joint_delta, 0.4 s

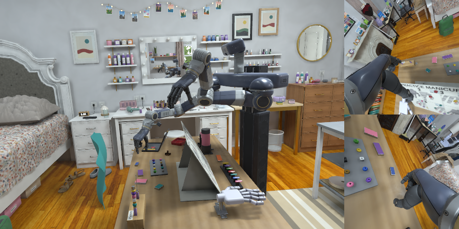R joints 54 64 -80 76 60 -56 3, 604 -279 60, -1 0 -100, 96 28 -1, 34, tips 15 13 124, 15 81 126, 6 44 74, -10 40 66, -21 39 59. L joints -36 98 46 77 -63 -105 -30, 569 167 417, 0 0 -100, -100 0 0, 96, tips 15 12 123, 21 -106 124, 4 -106 125, -13 -107 122, -28 -104 102. Torso joints 536. Base. Camera 1115 1052 595, -48 -85 -21, -87 50 -5

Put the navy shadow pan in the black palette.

R327535583250737468068501t500499500i500499500m500500500r500500501l500500501 L500500500500500499500500 B500500500
